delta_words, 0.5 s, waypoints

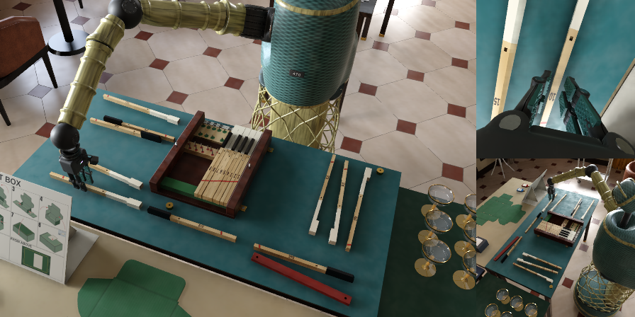R -532 1215 1008, 0 100 1, -37 1 -93, 26. Base. Camera 2050, 2 73 68, 100 -2 0

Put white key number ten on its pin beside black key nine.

R down 6 ccw 1 close 26 B500500500
